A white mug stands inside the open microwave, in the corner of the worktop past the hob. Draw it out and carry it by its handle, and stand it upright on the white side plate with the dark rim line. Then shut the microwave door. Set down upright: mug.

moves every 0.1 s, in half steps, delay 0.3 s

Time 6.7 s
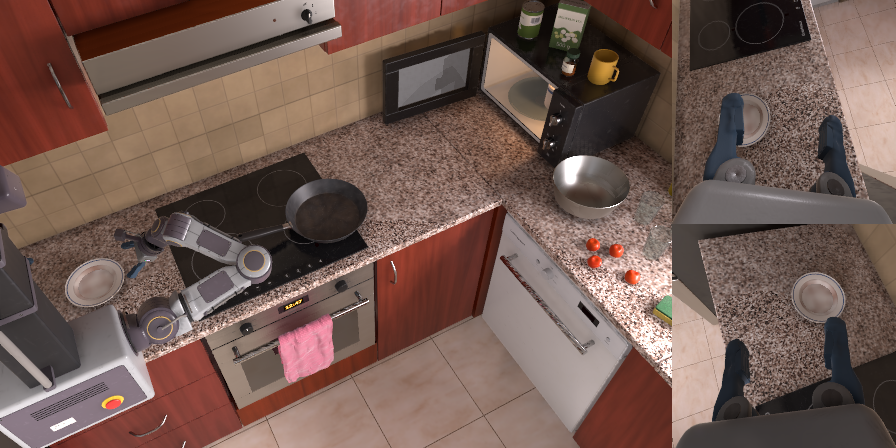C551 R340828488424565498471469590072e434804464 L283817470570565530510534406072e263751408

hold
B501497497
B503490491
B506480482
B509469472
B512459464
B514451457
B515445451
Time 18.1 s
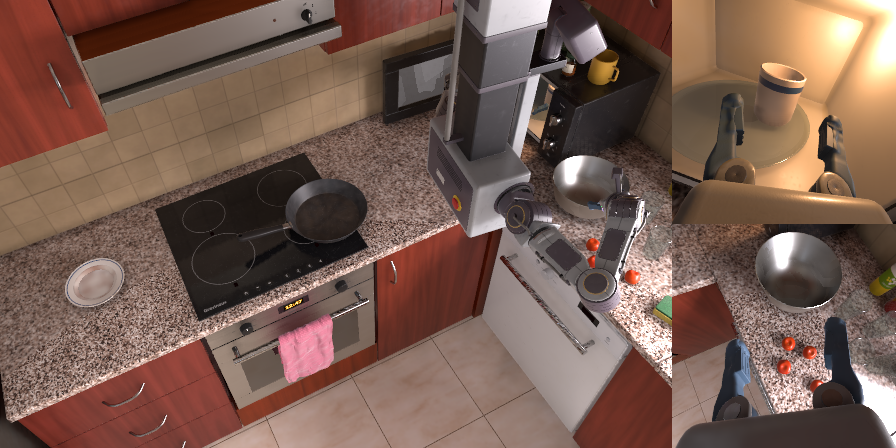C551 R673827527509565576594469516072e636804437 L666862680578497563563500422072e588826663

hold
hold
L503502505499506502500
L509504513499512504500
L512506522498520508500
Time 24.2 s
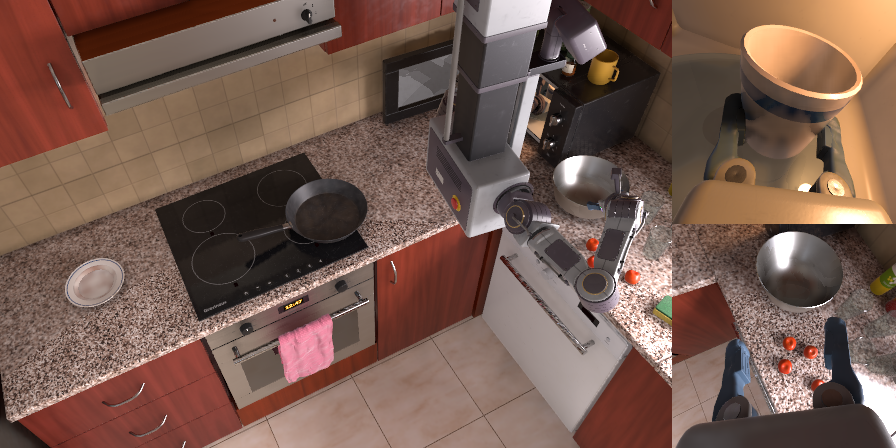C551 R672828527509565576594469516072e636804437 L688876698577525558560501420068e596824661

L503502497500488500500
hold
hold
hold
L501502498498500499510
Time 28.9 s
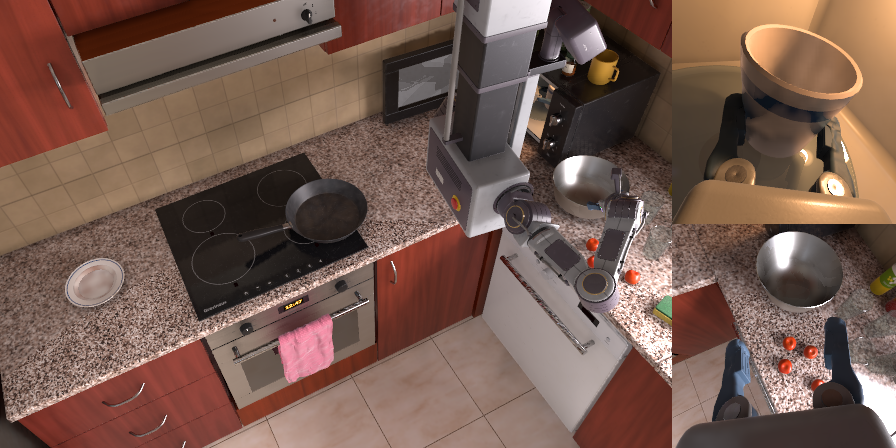C551 R672828527509565576594469516072e636804437 L687876699596526491490500400068e607835651

L502504501500488500500e431500540
L501504498500480500500
L495502494500472500500
L494502492500466500500e426502530
L496502493500464500500e442506518
L498502493500464500500
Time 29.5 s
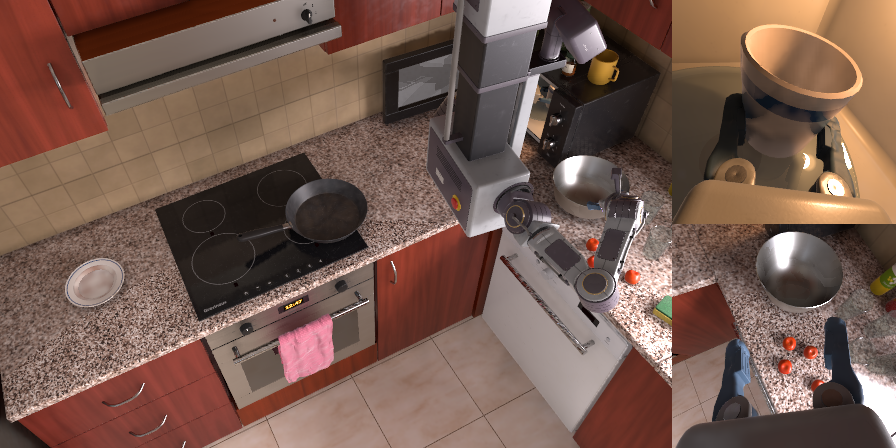C551 R672828527508565576594469516072e636804437 L688876700597526499499500400067e599835656

L500502494499464502500
L500502494499464502500
L500502494500464500500
L499502496500462500500
L501502496500462500500
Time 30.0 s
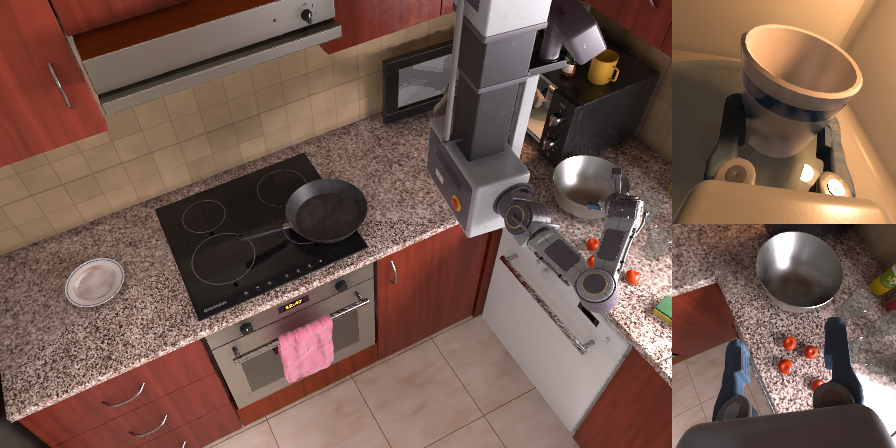C551 R672828527508565576594469516072e636804437 L688876699593526525526500403067e587836660

L502502494500462500500
L502502494500464500500
L502502494500464500500
L501502496500464500500
L501502496500468500500e526524477
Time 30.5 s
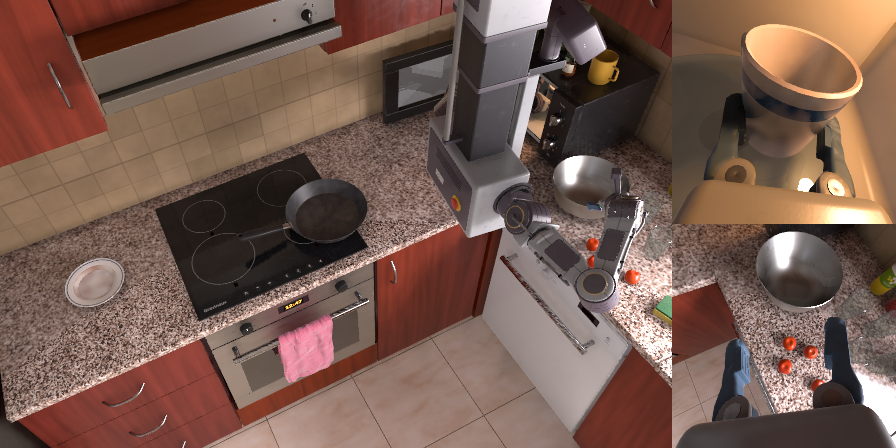C551 R672828527509565576594469516072e636804437 L688876698583526550552500414067e587838659

L501502496500472500500
L501502496500480500500
L501502498500486500500
hold
hold
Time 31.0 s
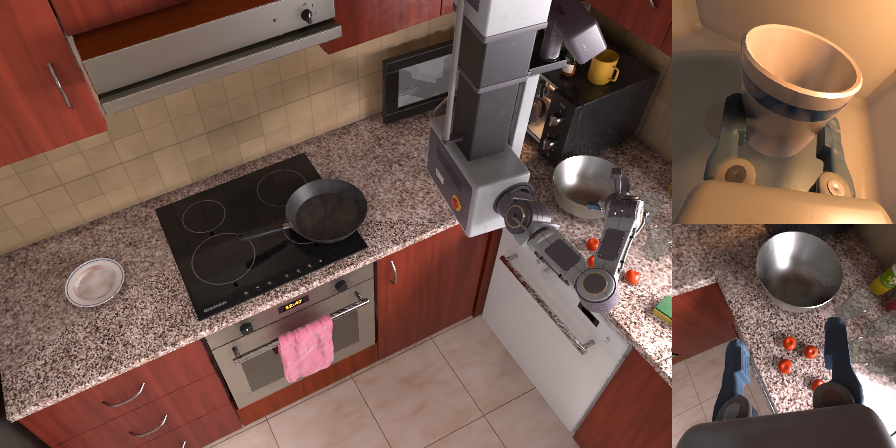C551 R672828527509565576594469516072e636804437 L688876698569525568571500429067e592842655

hold
L501502498498500501510
L499502498
L488500486
L472494475499502502500
L453488469500510500500
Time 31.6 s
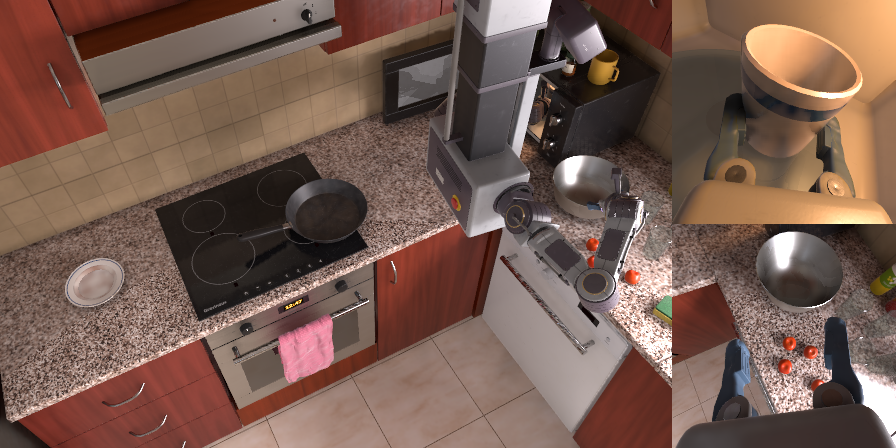C551 R672828527509565576594469516072e636804437 L688876698566525571573500432067e593843654

L442486472500520500460
L441486488500530500460
L448486505500536500460
L461490530500538500460
L474492551500538500460
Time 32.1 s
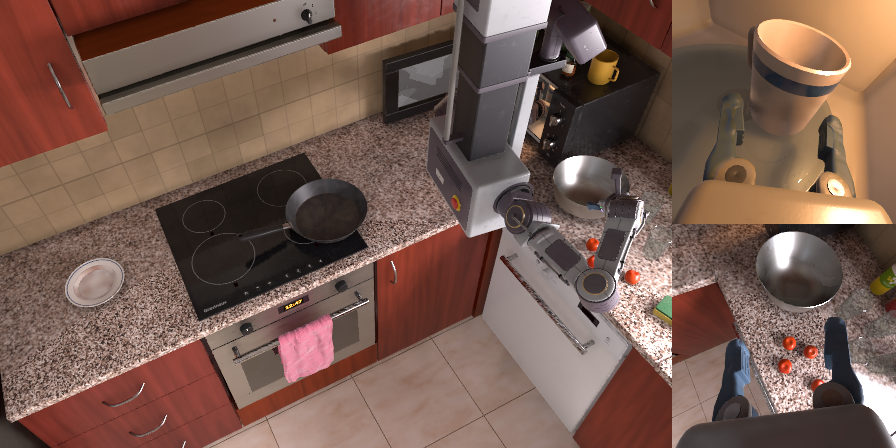C551 R672828527508565576594469516072e636804437 L682874693569526568570500429072e585840658

L483496568500538500500
L492496573500536500500
L497496570498534499500
L502496563498530499500
L500498546498522499500
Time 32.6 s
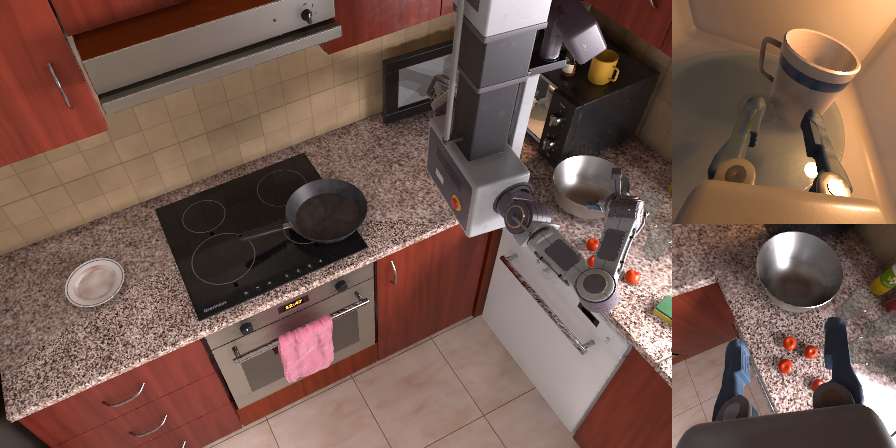C551 R672828527508565576594469516072e636804437 L674872699584526547549500413031e574831663

L499498529500516500500
L500500515
L500500506
hold
hold
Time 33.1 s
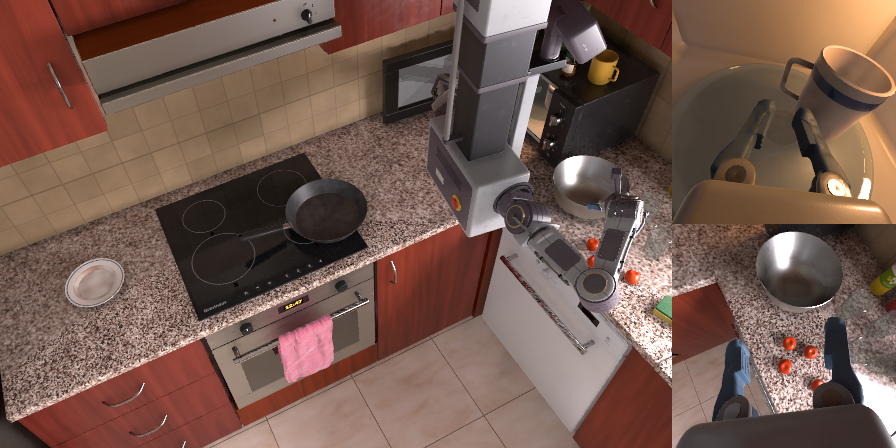C551 R672828527509565576594469516072e636804437 L673872711592526529530499405018e578831663

L516502503
L531504507
L546504512500498500500
L550506513
L546504512
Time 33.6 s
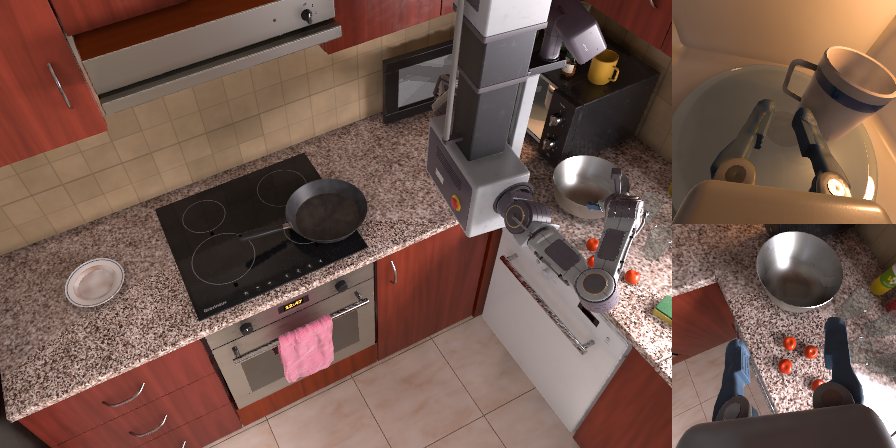C551 R672828527508565576594469516072e636804437 L674872712593526527528500404018e579831663

L541504510
L534502511
L531500509
L527500508
L520500504e574494458
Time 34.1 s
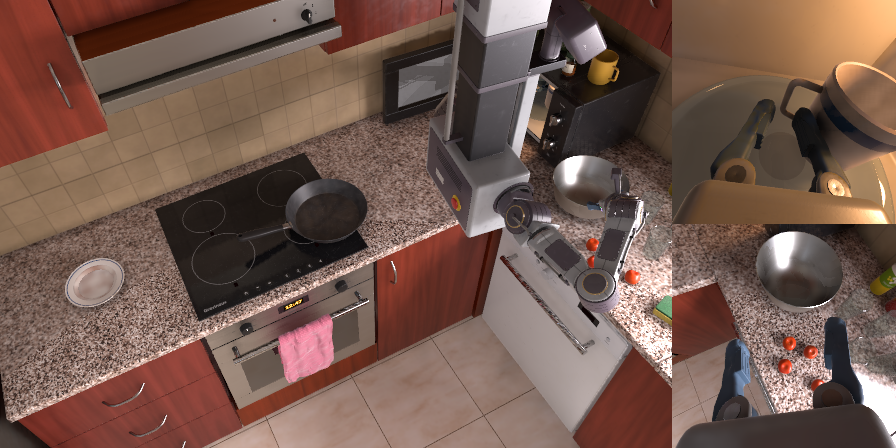C551 R672828527509565576594469516072e636804437 L684873715593526528529500404018e593834659

L513498500e551494470
hold
hold
hold
hold
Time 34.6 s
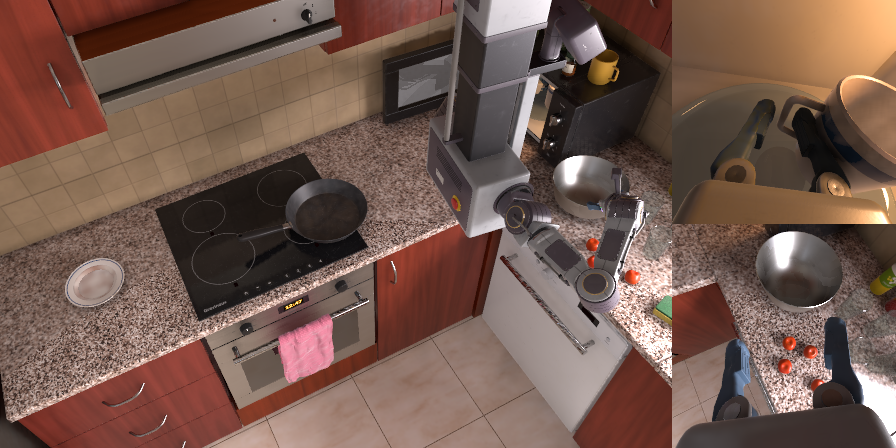C551 R672828527509565576594469516072e636804437 L689873716592526528529500404018e608834651

L498502499500500500482e477502514
L496500499e456504526
L496490499498500499500e451500531
L498484499494500500500e461490524
L500478500490500499500
L500478500490500499500
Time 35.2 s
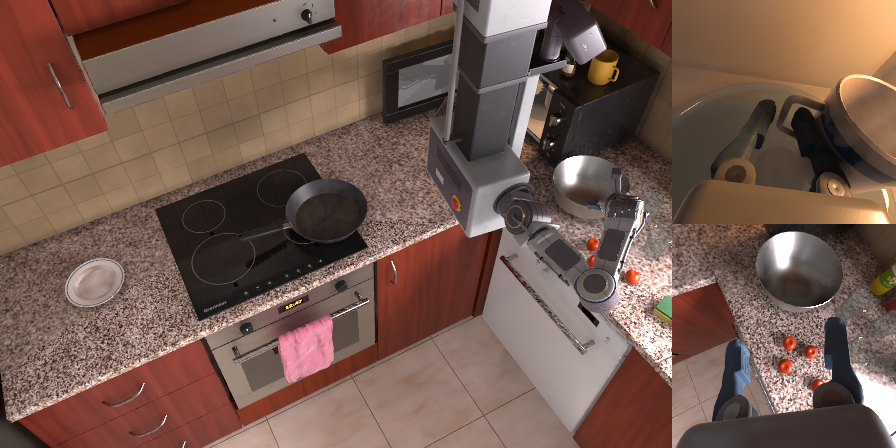C551 R672828527508565576594469516072e636804437 L689873716592526528529500404014e606834653

L500478500490500499500
L500484500
L500488500494500498500
hold
hold
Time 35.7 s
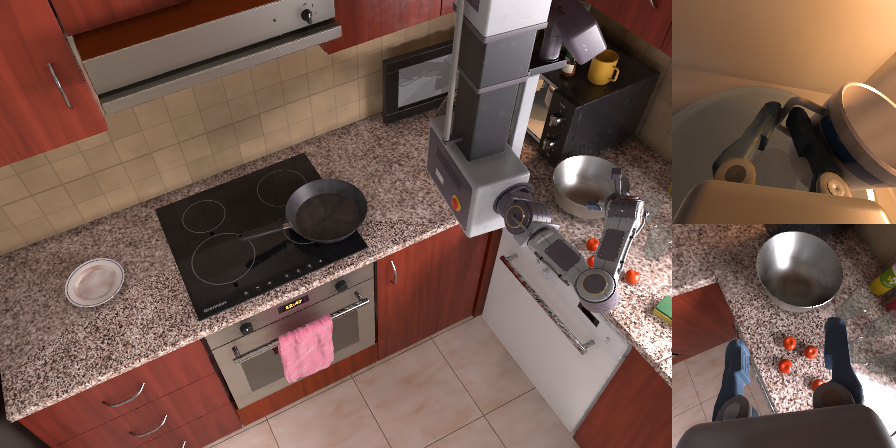C551 R672828527508565576594469516072e636804437 L688869716592528527529494405006e600832657

hold
L480498492498498499500
L460498481498494499500
L432494469498490499500
L417492458498488499500e371480532
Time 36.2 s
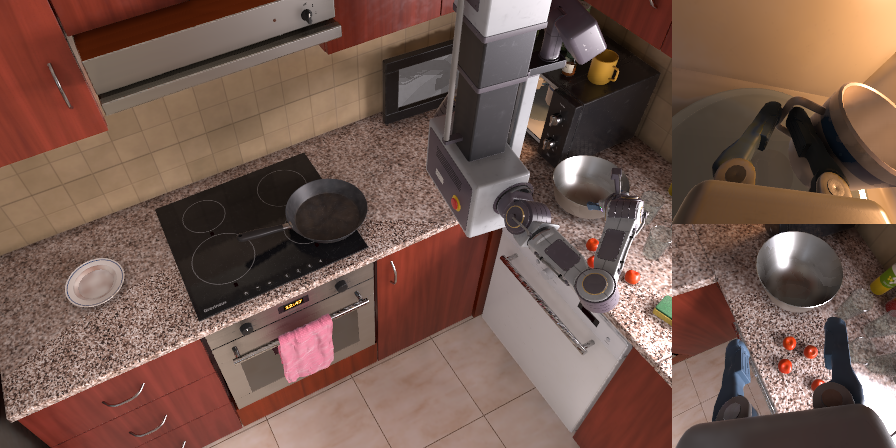C551 R672828527508565576594469516072e636804437 L688868716593527526529492405006e599831658

L410490452498488499500
L406490450498488499500
L408488451496488499500
L408488451496486499500
L412476454496486499500
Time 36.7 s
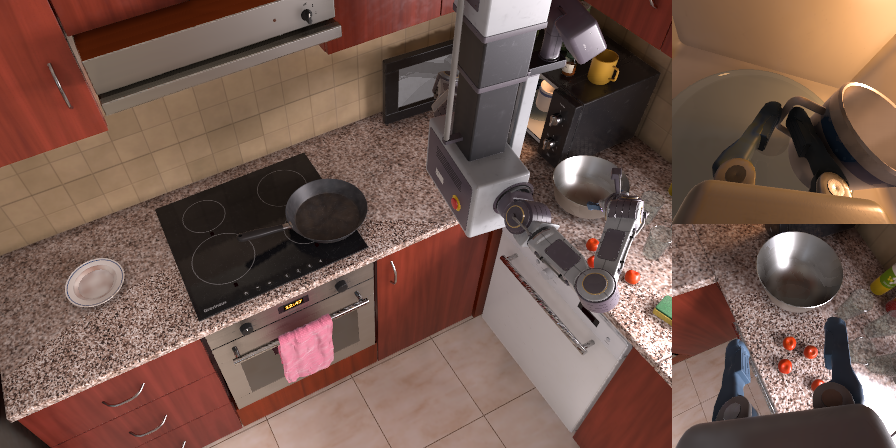C551 R672828527508565576594469516072e636804437 L675867709590528533537492407006e576828664

L417462458499488498500
L427444465499490498500
L440436471498492499500
L456440478498492499500
L471454487
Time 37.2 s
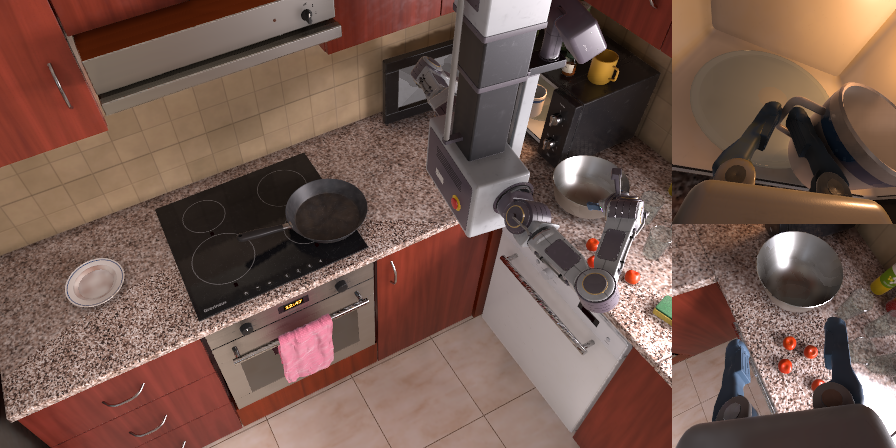C551 R672828527508565576594469516072e636804437 L655863698587528541546490411006e559813666

L485474493
L494488498
hold
hold
hold
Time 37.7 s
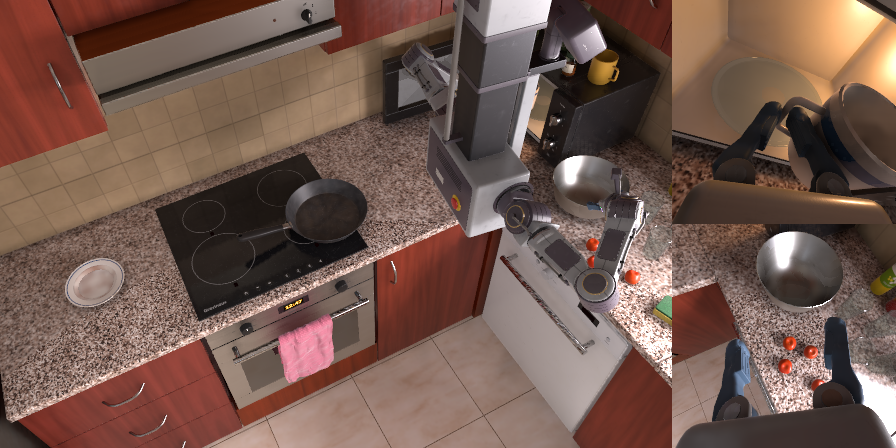C551 R672828527508565576594469516072e636804437 L646853693584528545550490414006e552800663

B497499504
B488498514
B476495528
B464492542
B454489554
B446487564
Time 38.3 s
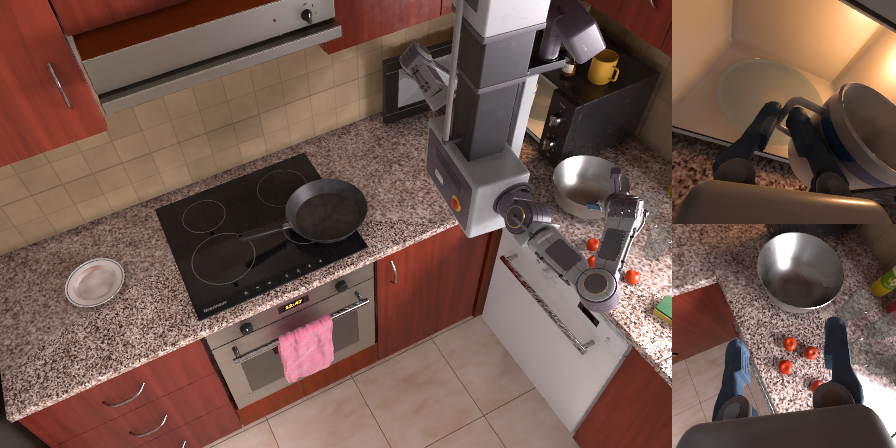C551 R671827527507565576593469518072e636804437 L642852693584528547551490415006e548799662

B442486570
B440485573
B440485572
B443486568
B449487561
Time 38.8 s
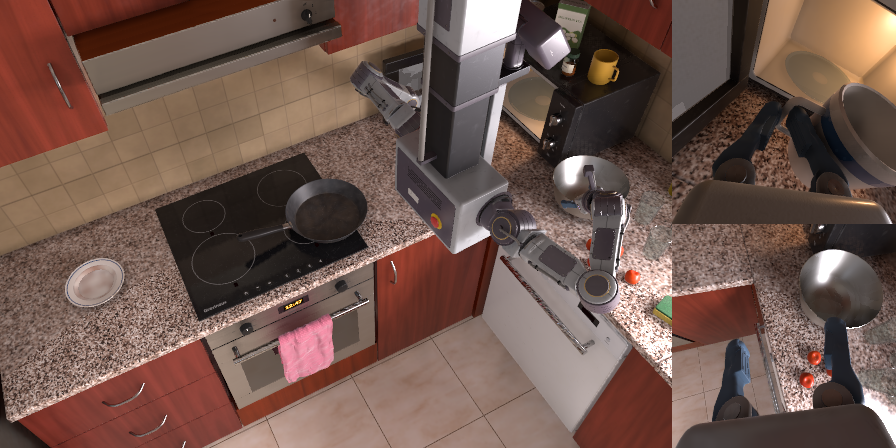C551 R651828532491565576588469537072e636803436 L589852688572528563568490427006e504799638

B458490551
B468493539
B480495525
B491498511
B494502509
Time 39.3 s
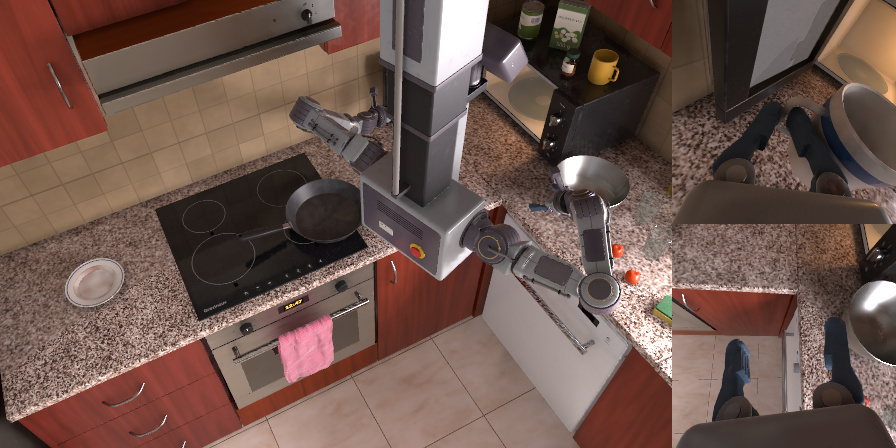C551 R628828531473565571576469557072e637803435 L530852668555528579583490445006e460799599

B487507519
B475512535
B464516548
B455519559
B449521567
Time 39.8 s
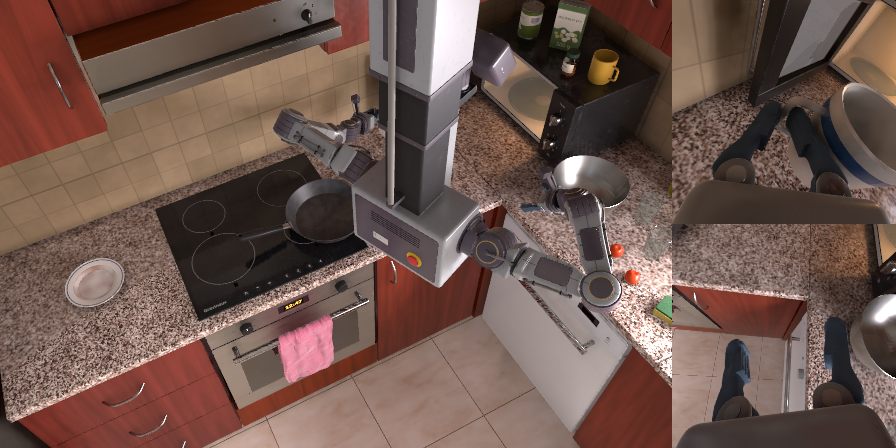C551 R622827532469565569572469562072e636804436 L514852662549528583587490452006e448799587

B445522573
B444522574
B446522572
B450520567
B456518560
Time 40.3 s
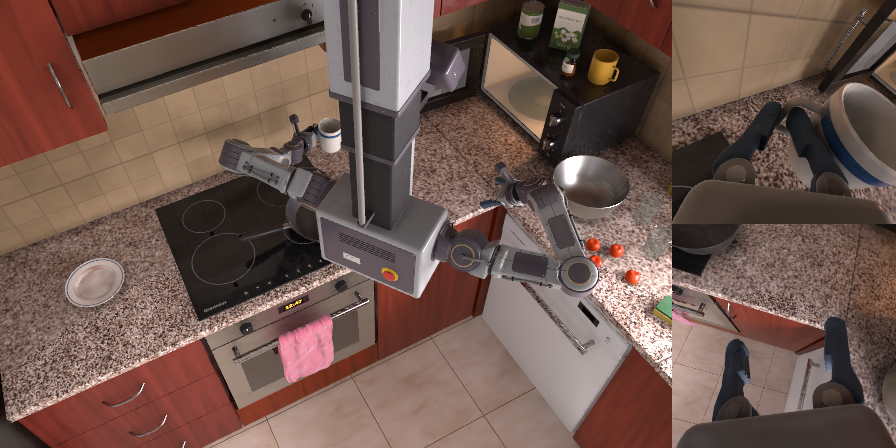C551 R590828538454565560556469577072e626803448 L455852640530528591596490472006e408799553

B464515550
B473512537
B483507522
B493503510
B496506510
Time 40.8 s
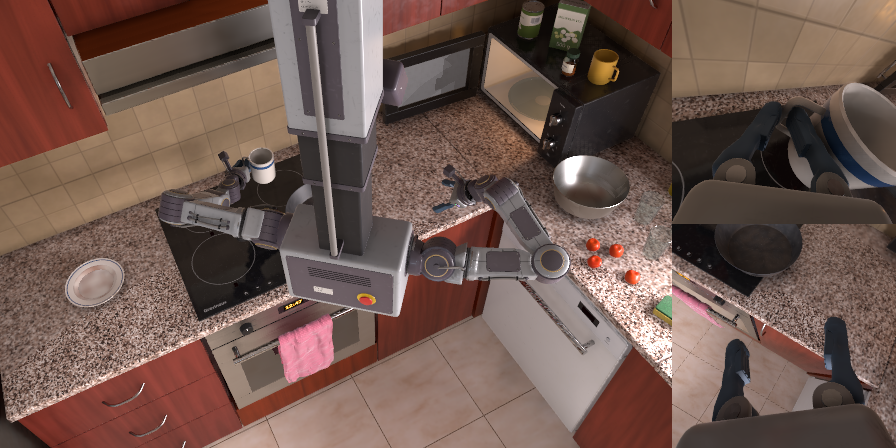C551 R555828536441565548537469588072e612803457 L401852603507528596599490496006e376799508

B491514520
B483525536
B475534549
B470540560
B466544567
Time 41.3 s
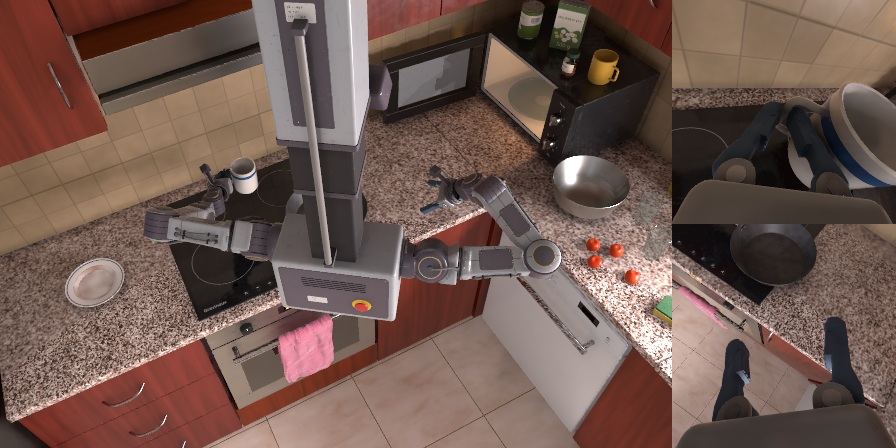C551 R546827536438565544530469590072e607804461 L387852592500528596599490503006e368799495

B463547572
B462548573
B464547572
B467543567
B471538559
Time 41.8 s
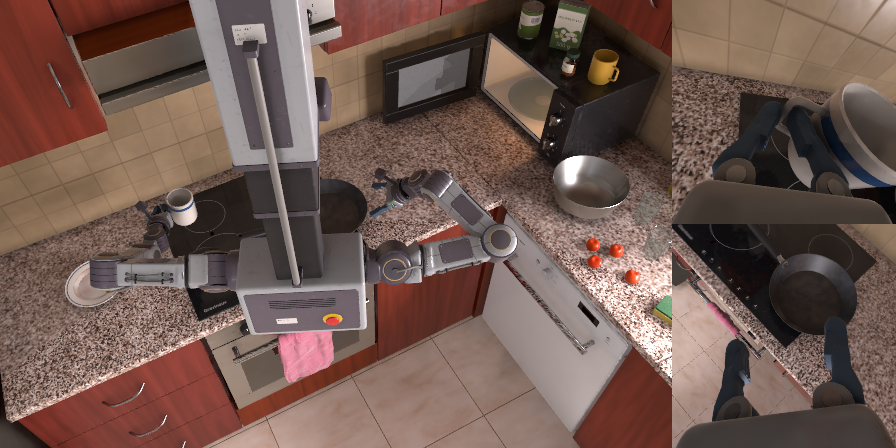C551 R505828534429565528509469595072e582803475 L337852553479528594596490525006e341799454

B476532548
B483523535
B490514521
hold
hold
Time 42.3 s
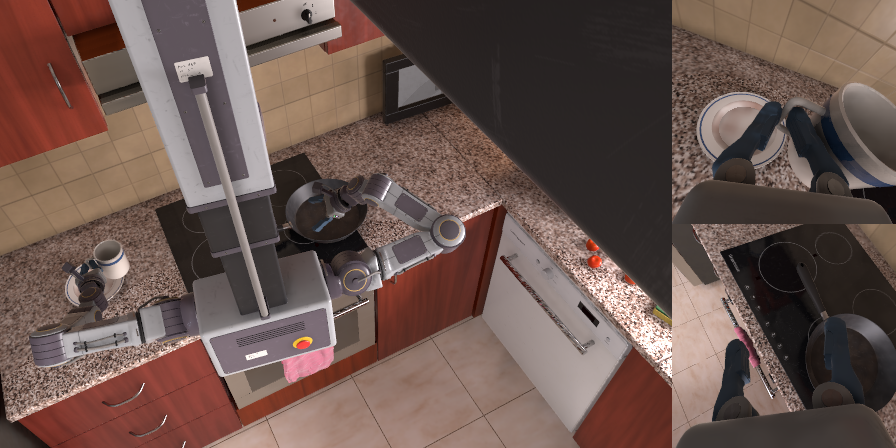C551 R464828522425565511487469594072e552803483 L296852501458528586588490547006e323799406

hold
hold
hold
hold
hold
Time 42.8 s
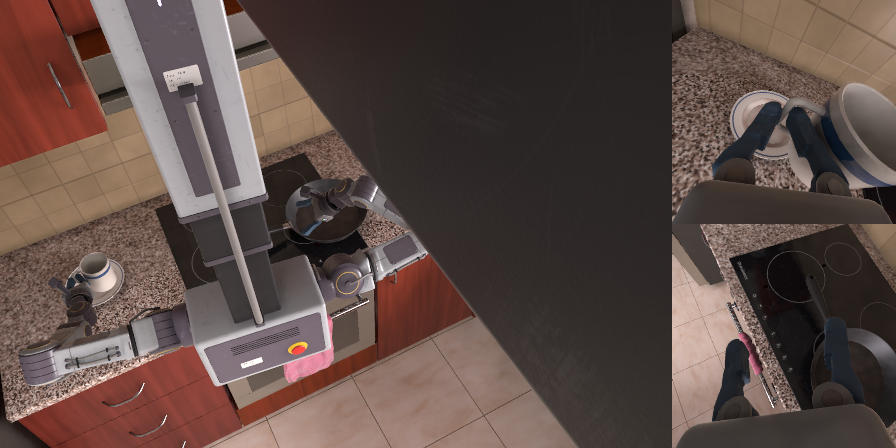C551 R458828520424565508484469594072e548804483 L292852493454528584586490550006e322799399

L486510510501500498500
L472522523
L455538538499500496500
L443548549
L435556555499500496500
L434558557499500496500
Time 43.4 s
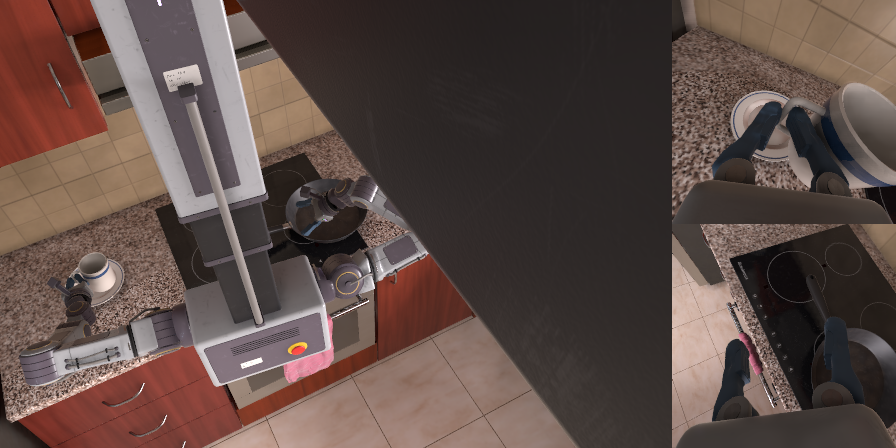C551 R458828519424565508484469594072e548804483 L290854494454528584586490550006e321802400

L432558557497500495500
L435558555497498495500
L444558548
L458558535
L477558520499500498500
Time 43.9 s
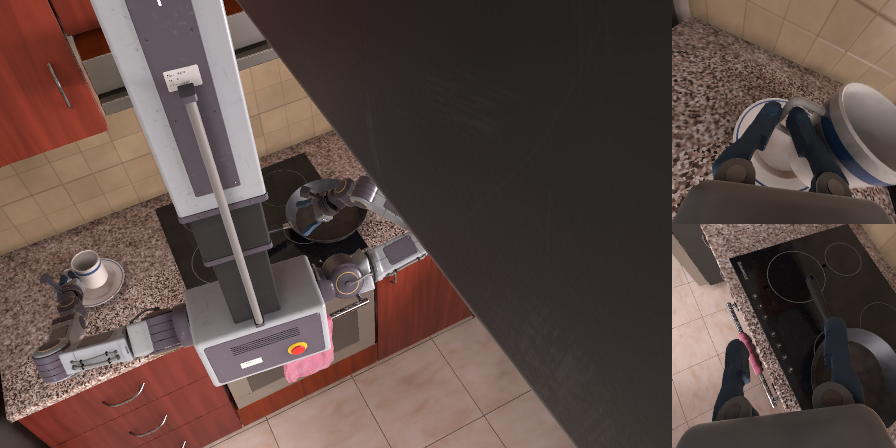C551 R458828519424565508484469594072e548804483 L276866506456530584586488550006e319818410

L489556509
L497546503
L500538500
L500528500
L500522500
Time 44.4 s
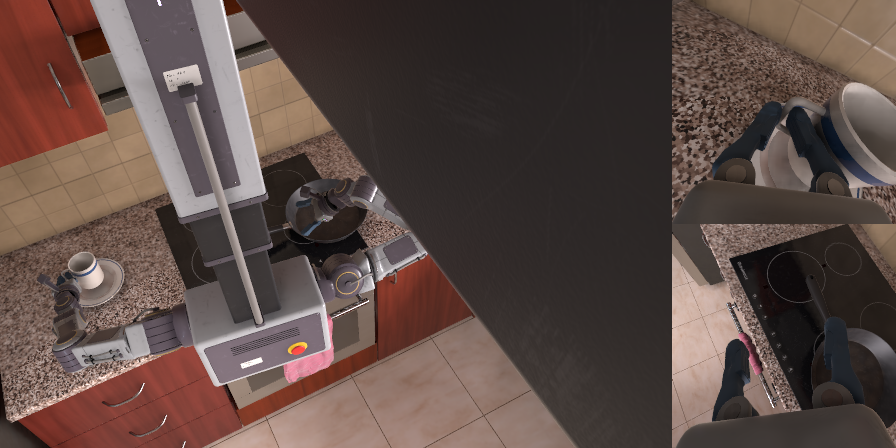C551 R458828519424565508484469594072e548804483 L267878513456532584586487550006e321830423

L498514499
hold
hold
hold
L500504500500500500511
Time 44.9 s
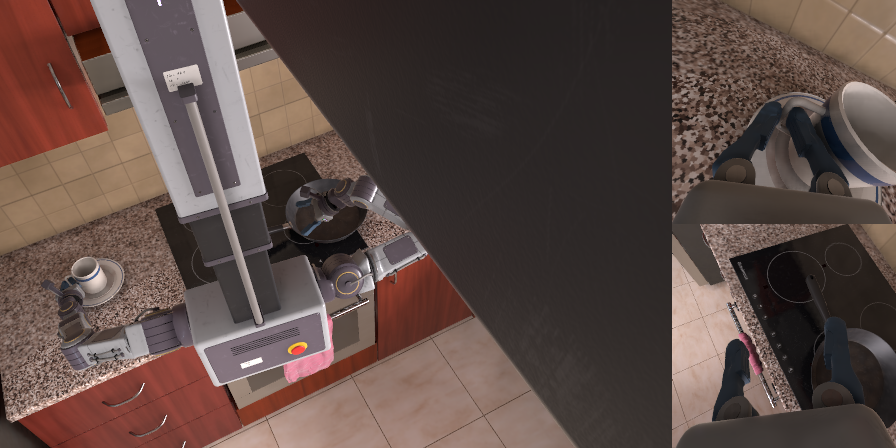C551 R458828519424565508484469594072e548804483 L267885513456532584586487550006e323835426

hold
hold
hold
L501498496
L510498482
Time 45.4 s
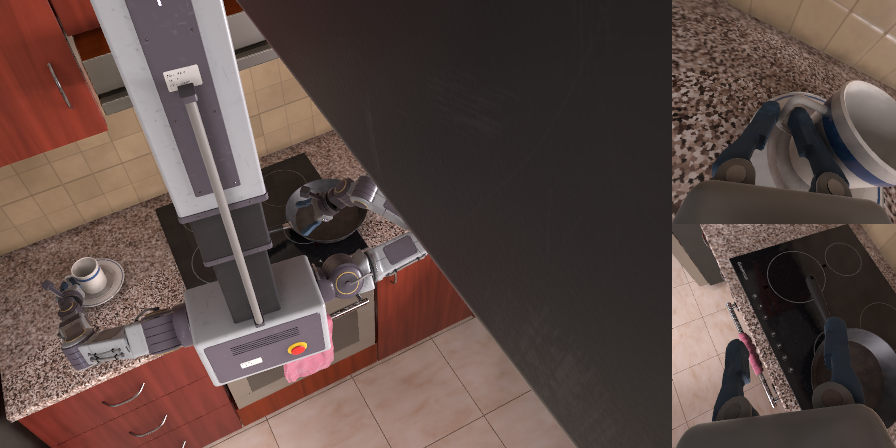C551 R458828519424565508484469594072e548804483 L267885513456532584586487550012e324835426

L519494466
L525490451498498499500e487474440
L527480446
L523454453492494498500
L516422467487488496483
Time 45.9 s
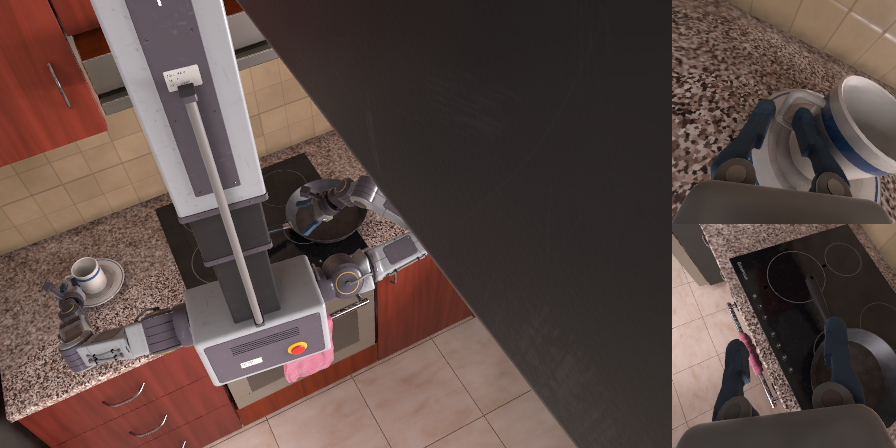C551 R458828520424565508484469594072e548804483 L269885510456532584585487550017e323834423

L512394483483482493500
L513378491480480492500
L521372498478478491500
L529370502478478491500
L533372508477478493500
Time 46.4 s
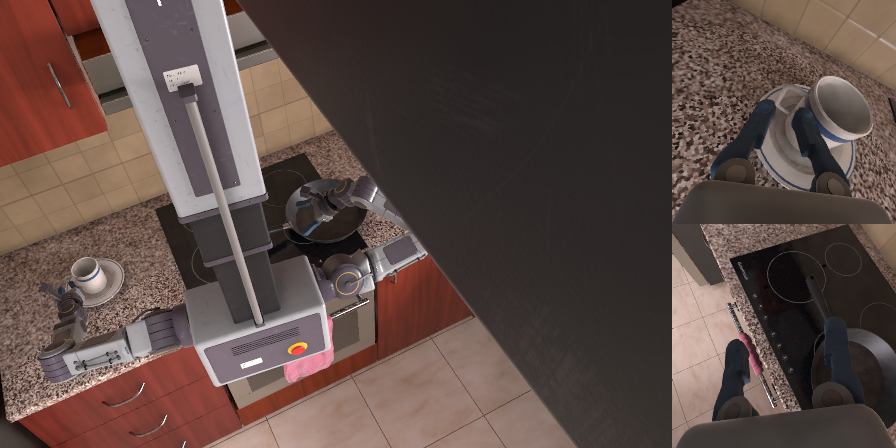C551 R458828519424565508484469594072e548804483 L273873501451539578581488557017e319820410

L536372511477480493500e492492539
Re500498500 L538372512477478493500e491496570
L538374512479480494500e492486596
L529396509483482495500e496482595
L521422506487486496500e501474580
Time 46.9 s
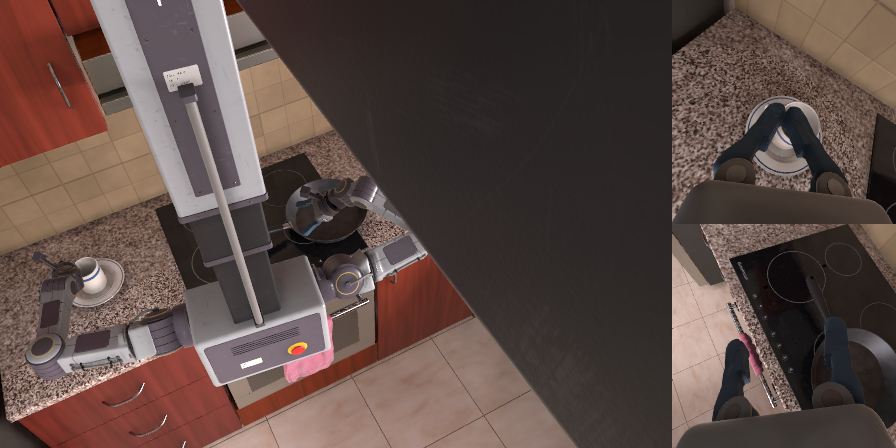C551 R458828519424565508484469594072e548804483 L279847502443553563571493570000e319810409

Re500500500 L517444507490490497500e504460556
L517454507490492497500e508436536
L513456504492492498500e511420524
L510458501492492498500e514420515
L507462498492492498500e517428514
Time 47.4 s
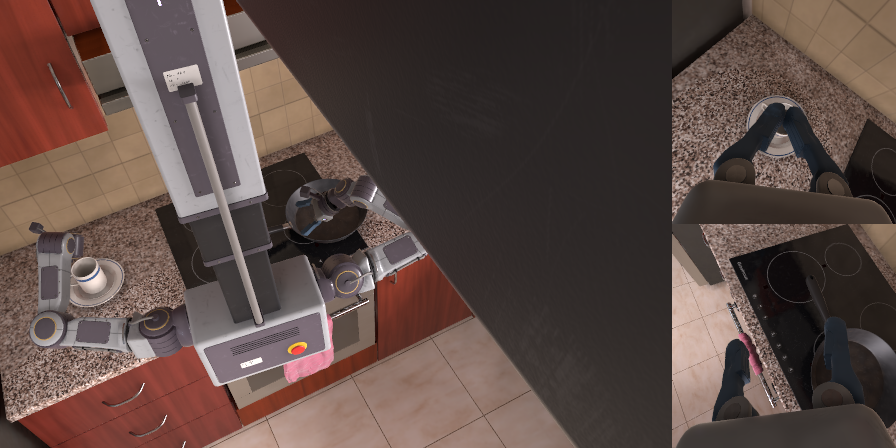C551 R458828519424565508484469594072e548804483 L286827504439562549562499578000e318806425

L504474499e514450510
L502486499
hold
hold
hold
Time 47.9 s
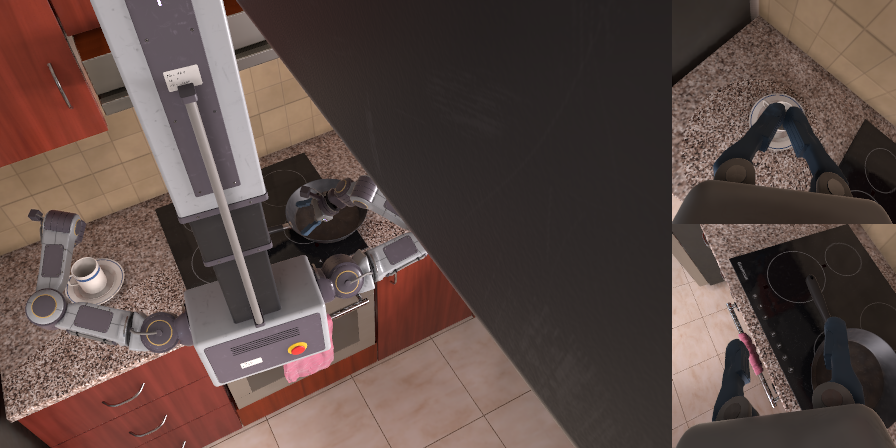C551 R458828519424565508484469594072e548804483 L288818505438565543558501581000e320791428

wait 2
B501496497
B503487489
B506475478
B509462468
B512451459
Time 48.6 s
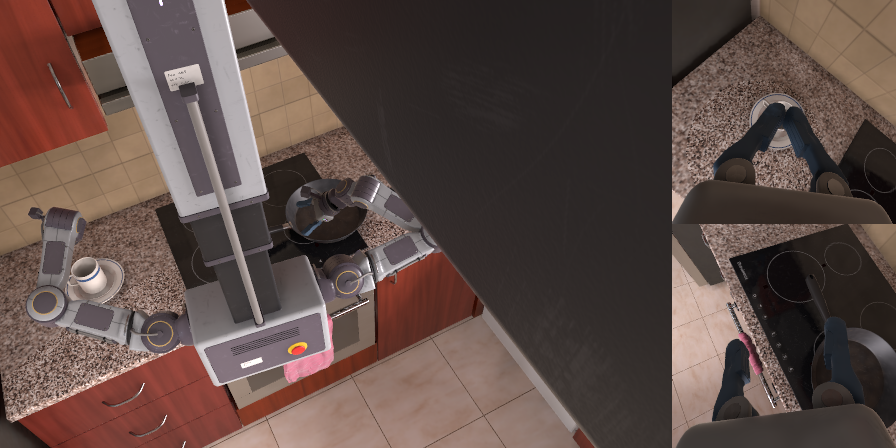C551 R459828520424565509484469594072e548804483 L289818506438565543558502581000e321790429

B513444453
B513440449
B513440449
B513443451
B511449457
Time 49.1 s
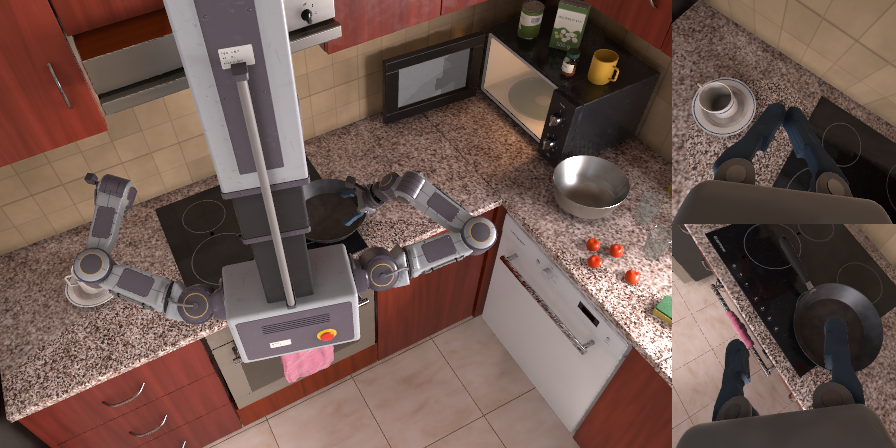C551 R493828528426565520498469595072e573804480 L323818539445566552569502572000e341790455

B509459465
B507471474
B504484485
B503493493
B507491491
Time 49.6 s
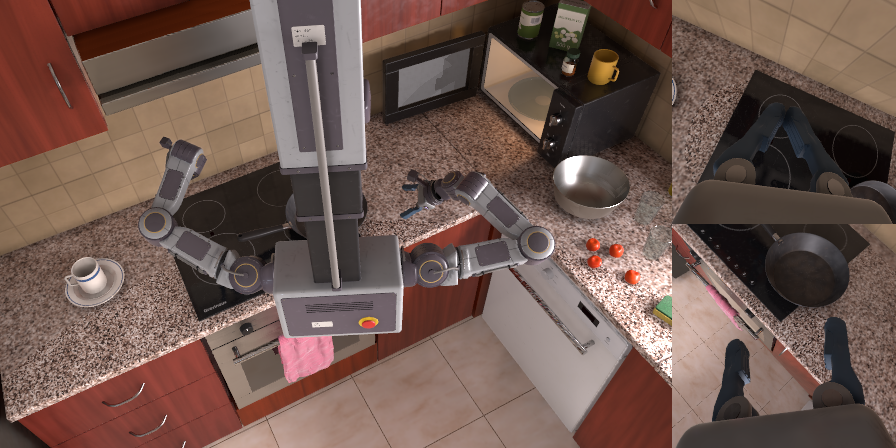C551 R534828532430565531513469594072e606804471 L368818570454566560580502560000e373789486

B515481480
B523469467
B529459458
B534453452
L502500501 B536450449
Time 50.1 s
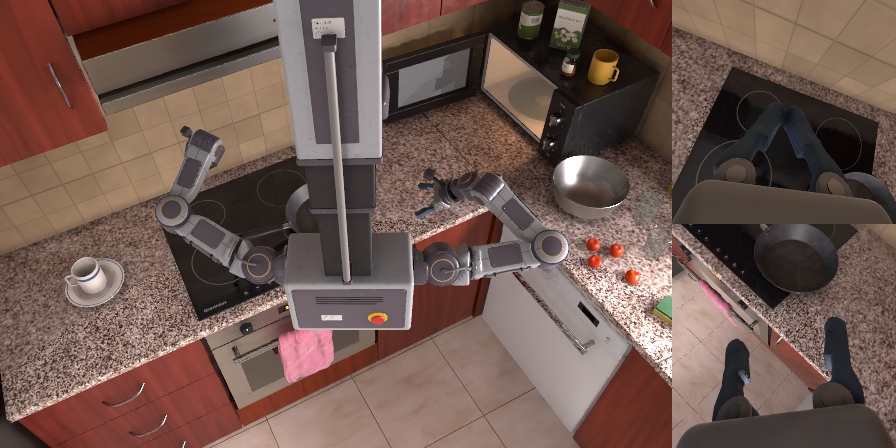C551 R545828534432565535518469593072e615804468 L382818581457566562583502555000e383790496

B535450448
B532453452
B528460458
B523469467
B516479478
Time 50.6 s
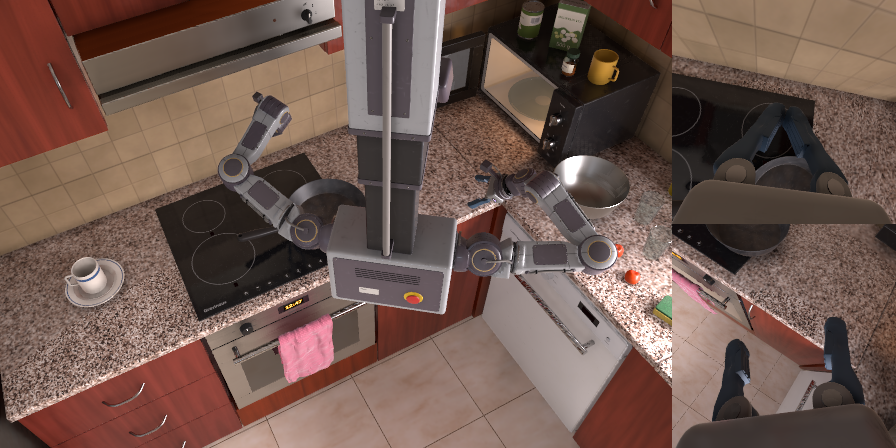C551 R586828539440565547535469588072e641804462 L434818616469566569592502539000e418789531

B507490489
B506497493
B515497487
B528492474
B540486462
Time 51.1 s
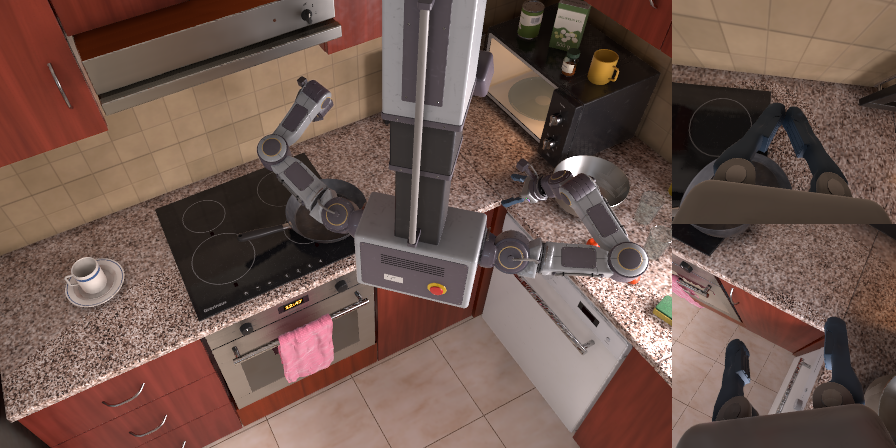C551 R607828539444565552543469585072e657804456 L463818629476566571595502530000e442789548

B550482454
B556480448
B559479445
B558479445
B555480448
